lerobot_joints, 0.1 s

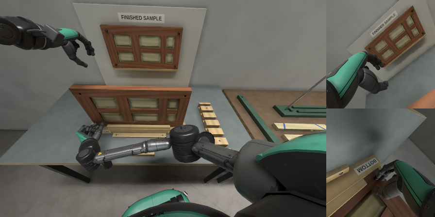R joints 54 -7 -91 71 -22 -67 -15, 524 175 852, 92 -36 -12, 29 86 -41, 24, tips 15 27 125, 24 66 125, 6 66 126, -10 41 65, -21 39 59. L joints 72 43 -46 100 56 -60 20, 626 117 1145, 38 -20 -90, -80 41 -43, 42, tips 15 -18 124, 23 -75 125, 6 -75 125, -10 -40 66, -22 -39 60. Torso joints 270. Base. Head -18 41. Camera 122 -26 1325, 65 -23 -72, -31 -95 3
{"right_j1.pos": 54.1, "right_j2.pos": -7.3, "right_j3.pos": -91.4, "right_j4.pos": 71.2, "right_j5.pos": -22.4, "right_j6.pos": -66.6, "right_j7.pos": -15.1, "right_grip.pos": 25, "right_thumb_x.pos": 14.6, "right_thumb_y.pos": 26.6, "right_thumb_z.pos": 124.7, "right_index_x.pos": 23.9, "right_index_y.pos": 65.7, "right_index_z.pos": 125.4, "right_middle_x.pos": 5.9, "right_middle_y.pos": 66.4, "right_middle_z.pos": 125.5, "right_ring_x.pos": -10.3, "right_ring_y.pos": 40.8, "right_ring_z.pos": 65.4, "right_little_x.pos": -21.2, "right_little_y.pos": 39.4, "right_little_z.pos": 59.3, "left_j1.pos": 72.4, "left_j2.pos": 42.6, "left_j3.pos": -45.6, "left_j4.pos": 100.1, "left_j5.pos": 55.9, "left_j6.pos": -60.2, "left_j7.pos": 19.8, "left_grip.pos": 44, "left_thumb_x.pos": 14.7, "left_thumb_y.pos": -18.2, "left_thumb_z.pos": 124.0, "left_index_x.pos": 23.4, "left_index_y.pos": -74.8, "left_index_z.pos": 125.1, "left_middle_x.pos": 6.5, "left_middle_y.pos": -75.2, "left_middle_z.pos": 125.4, "left_ring_x.pos": -10.0, "left_ring_y.pos": -40.0, "left_ring_z.pos": 66.1, "left_little_x.pos": -21.6, "left_little_y.pos": -38.7, "left_little_z.pos": 59.6, "t1.pos": 270.0, "forward.pos": 0.0, "left.pos": 0.0, "turn_left.pos": 0.0, "pan.pos": -18.0, "tilt.pos": 41.0}

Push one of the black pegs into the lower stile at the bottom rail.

{"right_j1.pos": 54.1, "right_j2.pos": -7.4, "right_j3.pos": -91.3, "right_j4.pos": 71.2, "right_j5.pos": -22.4, "right_j6.pos": -66.7, "right_j7.pos": -15.2, "right_grip.pos": 26, "right_thumb_x.pos": 14.7, "right_thumb_y.pos": 26.5, "right_thumb_z.pos": 124.7, "right_index_x.pos": 24.0, "right_index_y.pos": 66.8, "right_index_z.pos": 125.6, "right_middle_x.pos": 5.8, "right_middle_y.pos": 66.5, "right_middle_z.pos": 125.5, "right_ring_x.pos": -10.4, "right_ring_y.pos": 41.0, "right_ring_z.pos": 64.8, "right_little_x.pos": -21.7, "right_little_y.pos": 39.2, "right_little_z.pos": 59.3, "left_j1.pos": 72.5, "left_j2.pos": 42.5, "left_j3.pos": -45.7, "left_j4.pos": 99.9, "left_j5.pos": 55.9, "left_j6.pos": -60.2, "left_j7.pos": 19.8, "left_grip.pos": 44, "left_thumb_x.pos": 14.8, "left_thumb_y.pos": -18.6, "left_thumb_z.pos": 123.9, "left_index_x.pos": 23.4, "left_index_y.pos": -75.5, "left_index_z.pos": 125.0, "left_middle_x.pos": 6.4, "left_middle_y.pos": -75.2, "left_middle_z.pos": 125.4, "left_ring_x.pos": -10.0, "left_ring_y.pos": -40.0, "left_ring_z.pos": 65.9, "left_little_x.pos": -21.4, "left_little_y.pos": -38.6, "left_little_z.pos": 59.6, "t1.pos": 270.0, "forward.pos": 0.0, "left.pos": 0.0, "turn_left.pos": 0.0, "pan.pos": -18.0, "tilt.pos": 41.0}
